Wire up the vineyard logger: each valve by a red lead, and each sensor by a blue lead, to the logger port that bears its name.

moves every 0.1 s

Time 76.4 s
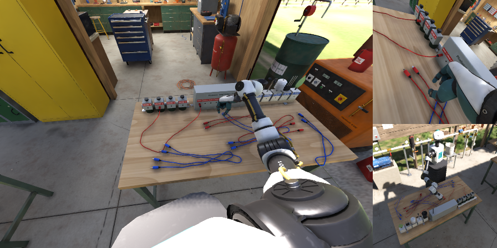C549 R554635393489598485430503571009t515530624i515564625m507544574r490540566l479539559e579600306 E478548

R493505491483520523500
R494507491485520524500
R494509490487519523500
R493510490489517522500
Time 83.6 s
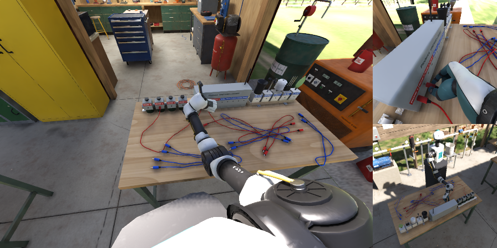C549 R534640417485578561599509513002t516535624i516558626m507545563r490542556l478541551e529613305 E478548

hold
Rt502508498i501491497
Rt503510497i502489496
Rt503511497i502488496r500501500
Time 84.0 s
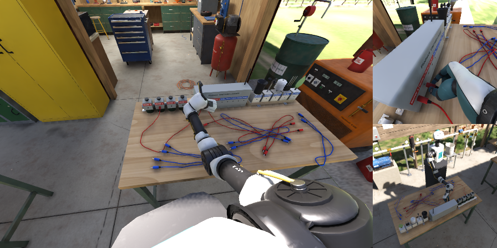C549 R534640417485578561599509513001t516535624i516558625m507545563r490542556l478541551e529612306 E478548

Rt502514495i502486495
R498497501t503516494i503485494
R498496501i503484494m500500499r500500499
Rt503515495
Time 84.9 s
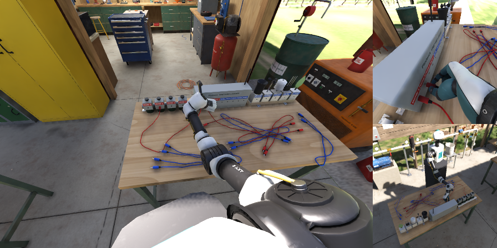C549 R534640418485578560599509513000t516536624i516558625m507545562r490543556l478541551e528612307 E478548

R497497503
hold
hold
Rt505522491i504477489m500500501
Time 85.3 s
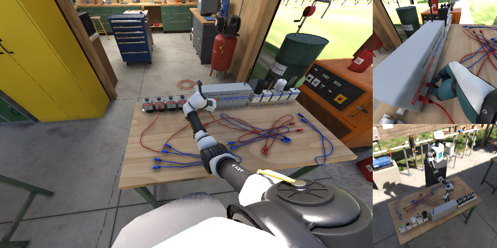C549 R534640418486578560599508513000t516536624i516558625m507545562r490543556l478541551e528611307 E478548

Rt505525489i505474487
Rt505526489i505473487
hold
R497498503m500500499
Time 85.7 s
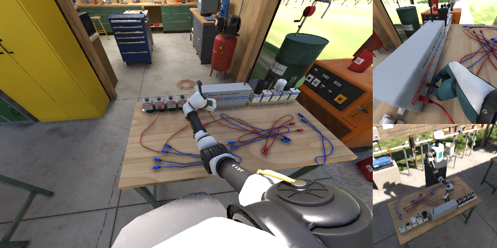C549 R534640418486578560599508513000t516536624i516557625m507545563r490543556l478541551e528611307 E478548

R497498504
hold
hold
hold
R498498500
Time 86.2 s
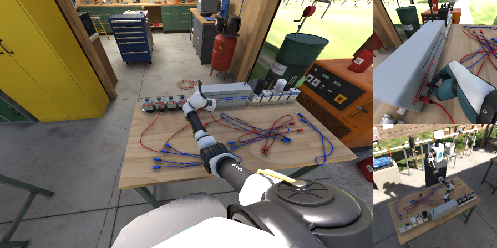C549 R534640418486578560599508513000t516536624i516557625m507545562r490543556l478541551e528611308 E478548

R499498498t505520492i504480491
Rt501507498i501493498
Rt499499500i500501500
R499497499t499497500i499503500
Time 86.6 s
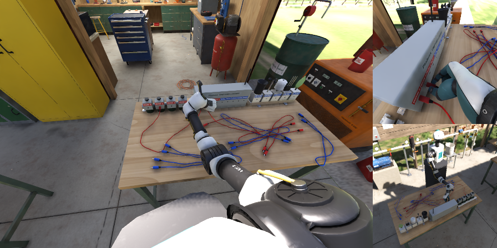C549 R534640418485578561599509513001t516535624i516559625m507545562r490543556l478541551e529612306 E478548

Rt500496500i500504500
hold
Rt500497500i500502500m500500501r500500501
Rm500500502r500500503l501498503
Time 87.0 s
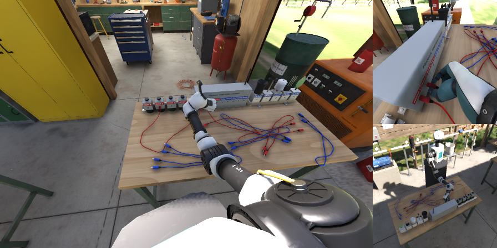C549 R534640418485578561599509513007t516531624i516563625m507545562r490543556l478541551e529612306 E478548

R500499498501500500500t499498500m499499507r500499504l500498505
R501500494506501501500i499501500m500497507r500498507l500499504
R502502490511501501500m499499507l500500502
R502504487514501502500m500500505r500500503l501500502
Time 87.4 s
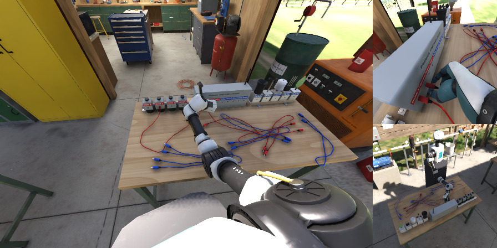C549 R534640416485574566599509513008t515530624i515564625m507542570r490541563l478540556e530615303 E478548

R501503488514501502500r500500502l500500502
R500501491510501501500m500500502l500500502
Rm500501502l500500502
Rr500499501
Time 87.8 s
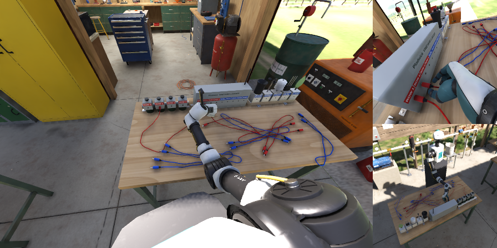C549 R535641414485564575599509513009t515530624i515564625m506543573r490541565l478540558e532620297 E478548

hold
Rl501500501
R499499499
hold
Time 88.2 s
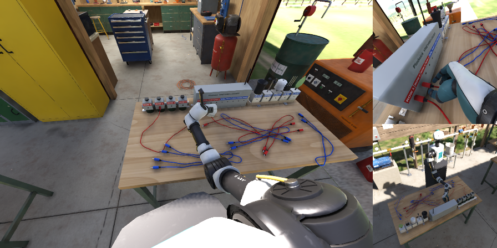C549 R535641414485564575599509513009t515530624i515564625m507544574r490540566l479539559e532620296 E478548

R498499500t500504500i501495500
hold
Rt500504500i501494500
Rt500504500i501495500
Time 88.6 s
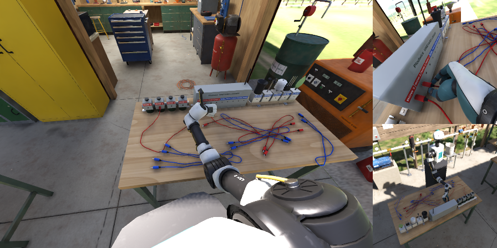C549 R534641414485564575599509513003t515533624i516559626m507544574r490540566l479539559e532619297 E478548

Rt500504500i501495500
Rt500504500i500500499
Rt500502500i500496499
Rt500506498i501491497m500500498r500500499l500500499
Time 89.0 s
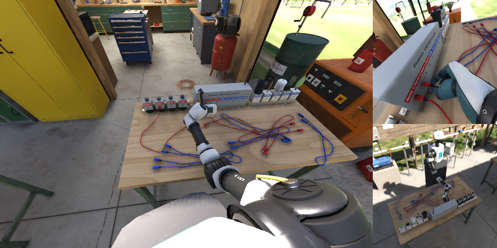C549 R534641414485564575599509513000t515536625i516558626m507544574r490540566l479539559e532619297 E478548

Rt500507498i501490498m500500497r500500497l500500497
Rm500500497
Rm500500497r500500497
R500497500t501508498i502491497m500500497r500501497l500501498
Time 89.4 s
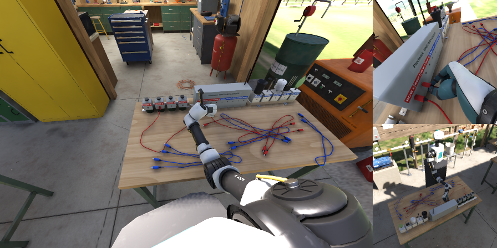C549 R534641414485564575599509513000t515536624i516555626m507544570r490540562l479540556e532619297 E478548

R499497503m500500497
R498497505l500501498
R497497508i501491497
R496497510m500500499
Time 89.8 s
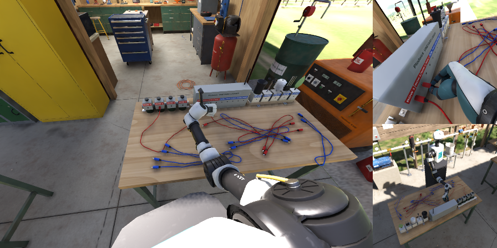C549 R534641415485565575599508512000t514537624i516555626m507544568r490541560l479541554e531619299 E478548

R495497512
R494496514
R493496514
R495498511
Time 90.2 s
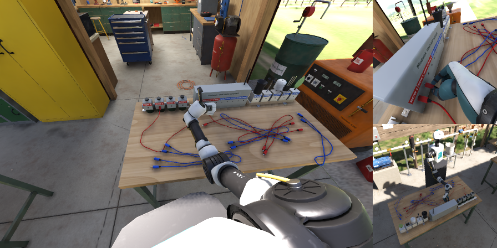C549 R534641418485565575599508512000t506537624i516557626m507544567r490541560l479541554e530617301 E478548

hold
hold
R498499502
R499499497t507506499i501492498
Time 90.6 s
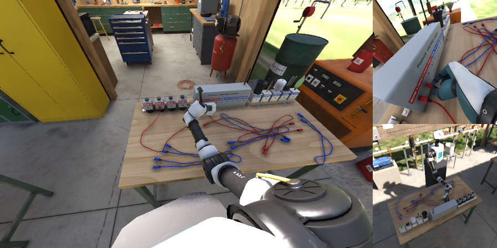C549 R534641417485564575599509513000t507537624i516556626m507544567r490541560l479541554e530617301 E478548

R499500497t502502500i500497500
R499500498t499499500i500501500
R499499499t499497499i500503499
Rt499495499i499506499
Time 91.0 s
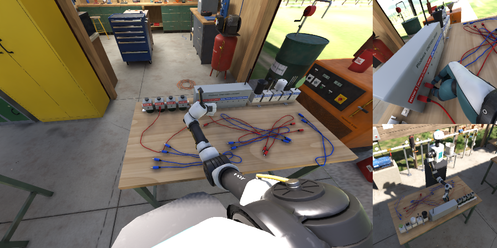C549 R534641416485564575599509513002t506535623i516558627m507544567r490541560l479541554e531618298 E478548

Rt504492500i499509498m500500503r500500502l500500502
Rt506495501i499509498m500501503r500499503
Rt507498501i500503499m500501503r500498503
Rt505501501i500499500m500500502r500499503l500500502
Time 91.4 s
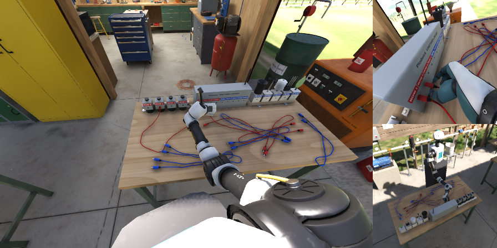C549 R534641416485564575599509513012t512529624i515566625m507545571r490540563l478541556e531618298 E478548

R501498497m499500502
R502499496
Rt501500500m500500502r500501501l501498502
hold
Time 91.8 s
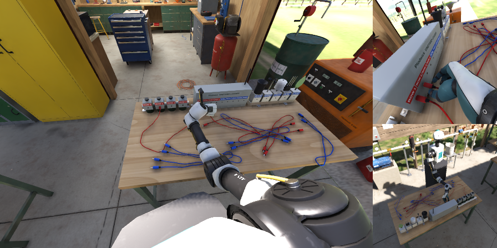C549 R534641415485564575599509513010t514530625i515565625m506544573r490540566l479539559e532619298 E478548

hold
R499498497m500499501
R498499496t500505500i500496500
hold
Rt500505500i500496500
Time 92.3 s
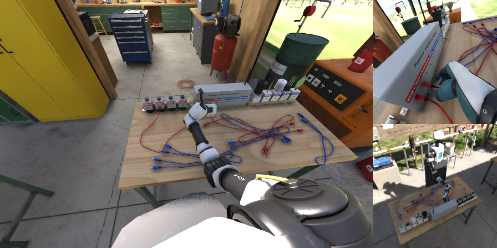C549 R534642414485564575599509513005t515533625i515562625m507543574r490540566l479539559e532619297 E478548

Rt500505500i500496500
Rt500505500i500496500
Rt501500500i500495500
Rt501504499i501496499
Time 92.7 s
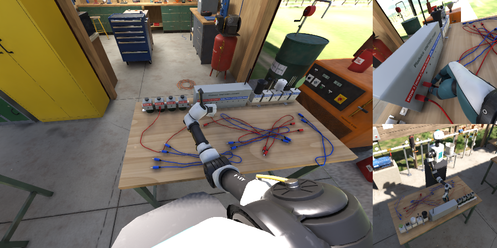C549 R534641414485564575599509513001t514536625i516559626m506543574r490540566l479539559e532619297 E478548

Rt501508497i501493497m500500498r500500498l500501498
Ri501494497m500500497r500500497l500500498
R500497500t501510497i501493498m500500497l500500497
R501495502m500500497r500500497l500500498
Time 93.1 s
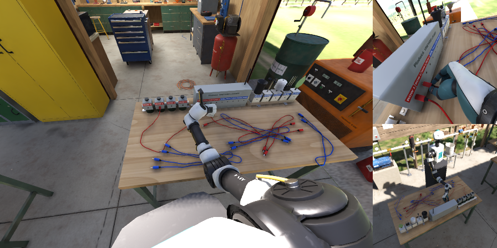C549 R534642414485564575599509513000t514537624i516558625m507544571r491540563l479539557e532619297 E478548

R500495504t501508498m500500497l500501498
R499495506i501492498m500500497r499501498
R497496508t503507498l500501499
R496496509t505507498
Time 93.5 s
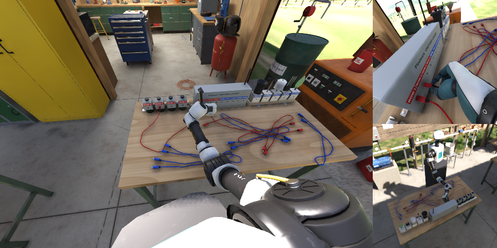C549 R534641416485564575599509513000t511538624i516559626m507544568r490541561l479540555e531618299 E478548

R497497508t507507498
hold
Rt510508499
hold
hold
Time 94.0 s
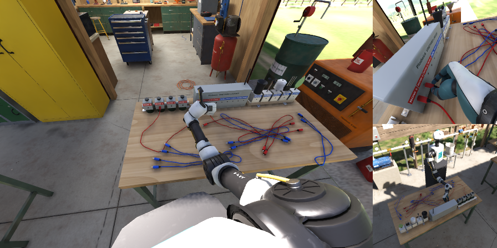C549 R534641417485565575599509513000t509538624i516559626m507544568r490541561l478540555e531618300 E478548

R499498501
R500498497t508506499i501494498
R500499496t502502500i500498500
Rt499499500i500501500
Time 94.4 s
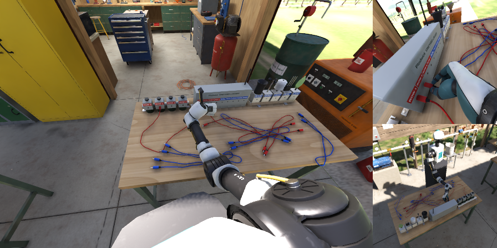C549 R534641415484564575599509513000t510537624i516559626m507544568r490541561l478540555e532619298 E478548

Rt498497500i499504500
Rt499495499i499505499
Rt503492499i499507499m500500502r500500502l500500502
Rt505494500i500503500m500501503r500499503
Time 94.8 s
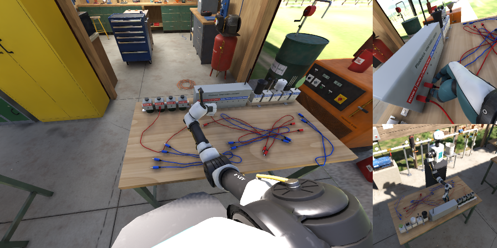C549 R534641415485564575599509513008t510531624i515564625m507544569r490541562l478540556e531619298 E478548

Rt505497500m500501504
R500496498t503499501m500500502r500499503l500500502
R501491492500498500500m499500502r500500502
R504486486500495500500m499500502r500500502
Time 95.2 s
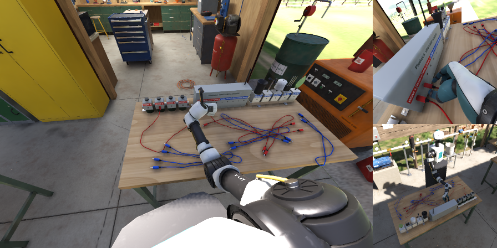C549 R535639414483564575599509514010t514529625i515565626m506544572r490540565l478540558e532619297 E478548

R507487483499486499500l501499501
R509489485498477498500
R510493487498471498500m500499501
R509495490498469498500l500499501
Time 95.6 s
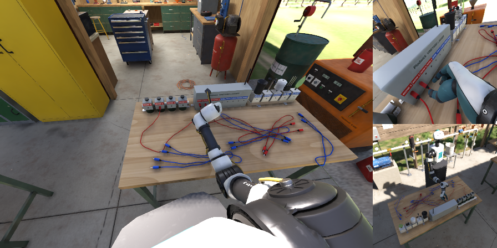C549 R537636408464566566590508542010t514529625i515565626m506544574r490540566l479539559e543624290 E478548

R508497492498468498500
R507497493499468497500
R507497493499469497500
R506498494499470497500
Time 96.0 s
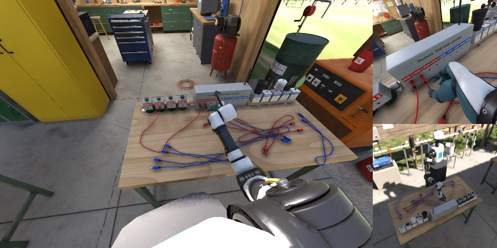C549 R539636405443569545566506575010t514529625i515564626m506543574r490540566l478539560e562622287 E478548

R506498494499470497500
R506499494500471497500
R506498494500472498500
R506498495500472498500
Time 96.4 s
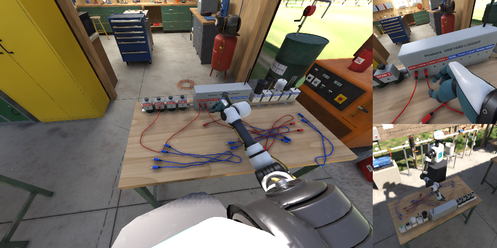C549 R541636402433571521533504594010t514529625i515564626m506543574r490540566l478539560e578615289 E478548

R505498495500472498500
R504498495501473497500
R504498495501473497500
R504498495501473498500
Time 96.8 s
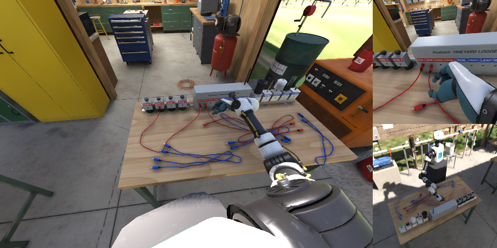C549 R543636400433574497498502600010t514529625i515564626m506543574r490540566l478539560e584606295 E478548

R504498494501472498500
R503499493502471498500
R501502493502471498500
R499505493502474498500
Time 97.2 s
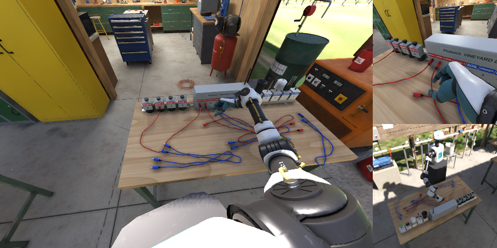C549 R545637397440575474462501592010t514529625i515564626m506543574r490540566l478539560e580600306 E478548

R495511492502481499500
R494516491502489499500
R495513492501495499500
hold
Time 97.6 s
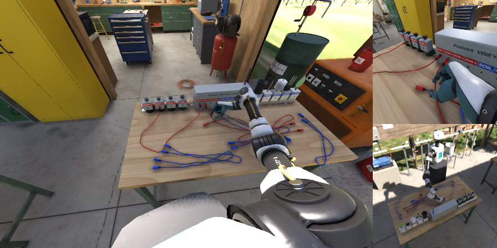C549 R544643394444576467449500586010t514529625i515564626m506543574r490540566l478539560e574598311 E478548

hold
hold
hold
R490504493
R480511488
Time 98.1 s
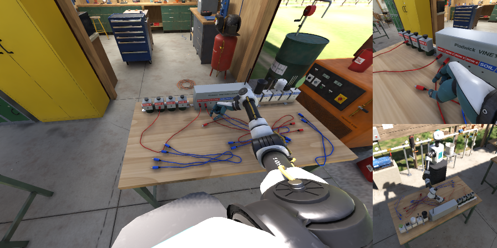C549 R542644393445577467449500586010t514529625i515564626m506543574r490540566l478539560e574599310 E478548

R473517483
R474516484500501500500
R482515488
R490514493
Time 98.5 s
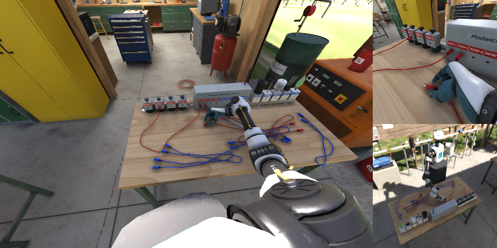C549 R534651389445577468450500587010t514529625i515564626m506543574r490540566l478539560e573606304 E478548

R497510497
R499507499
hold
Rt500501500
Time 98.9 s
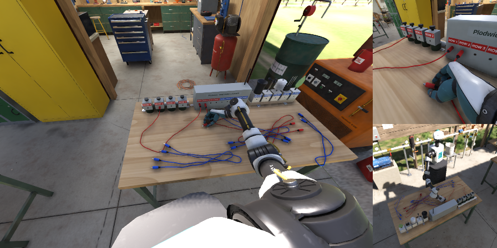C549 R533653389444577468450500587010t516528625i515564626m506543574r490540566l478539560e572607304 E478548

hold
Rt499506500i500494500
hold
Rt499507500i501493500
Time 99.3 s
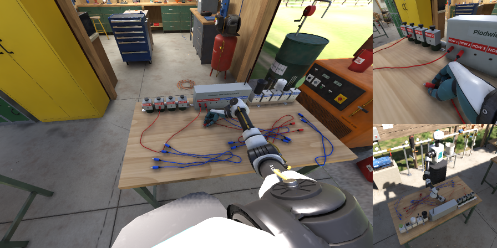C549 R533653389444577468450500587004t516532625i516560626m506543574r490540566l478539560e572607304 E478548

Rt499507499i501493499
Rt498503499i500497499
Rt499510497i501490497m500500499r500500499l501501499
Rt500516495i502485495m500500497r500500497l501500497
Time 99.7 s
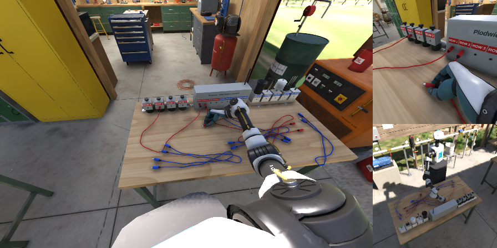C549 R533653389444577468450500587002t516534625i516558626m506543574r490540566l479539559e572607304 E478548

R499500498t500520493i503481493l501500497
Rm500500497r500500497l501500497
Rm500500497r500500497l501501497
Rm500500497
R499499498m500500497r500500497l500500498
R499498498m500500497r500501497l500500498
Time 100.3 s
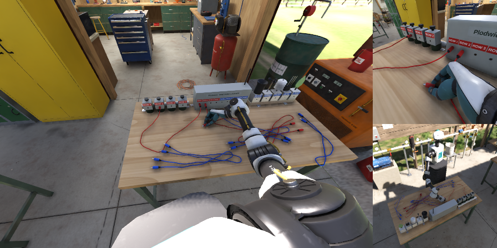C549 R533653389444577468450500587001t516535625i516557626m506544568r490540560l479540554e572607304 E478548

R499494498
R499488498m500500497r500501497l500501498
R500477496t500514495i502487495m500500497
R501467493t500510497i501491497r500501498
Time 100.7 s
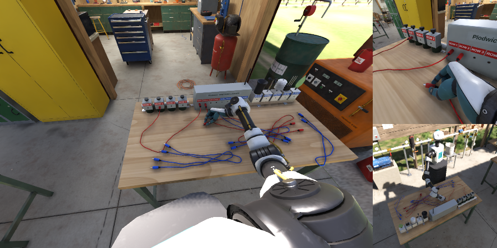C549 R533648388444577468450500587001t515534625i516557626m506544565r490541557l478541552e574607303 E478548

R503463483m500501498l500501499
R503468475t501512497i502489497r500502499
R501480478t501513496i502487496
Rt501515495i502485494
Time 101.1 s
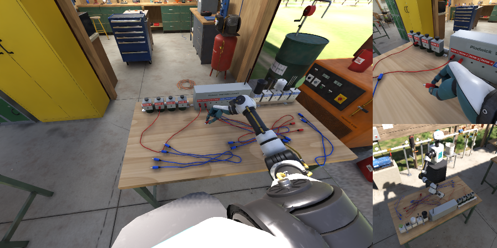C549 R534638381445577468450500587001t515535625i516558626m506545563r490543556l478541551e585605297 E478548

Rt501516495i503484494
Rt501511496i502489496
Rt501510497i502491497
Ri501491497
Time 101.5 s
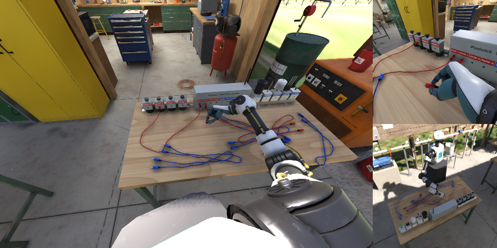C549 R534639381444577468450500587002t515534625i516558626m506545563r490543556l478541551e586604296 E478548

Rm500500501r499500501
B500500501
B501503510
B503509527
